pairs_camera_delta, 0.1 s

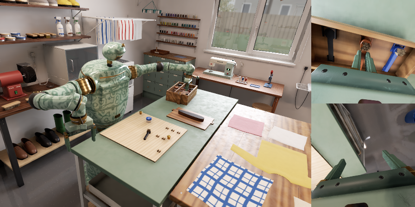R -346 187 927, -6 91 42, -71 26 -65, 110. L 303 -136 1920, -7 91 42, -43 35 -83, 13. Base. Camera 757, 7 -90 -42

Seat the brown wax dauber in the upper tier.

R: position x=+0 y=+0 z=+0 | L: position x=-1 y=+5 z=+3 rotation rx=-0.1 ry=+0.1 rz=-0.1 grip=-5 | base forward=+0 left=+0 turn_left=+0.0
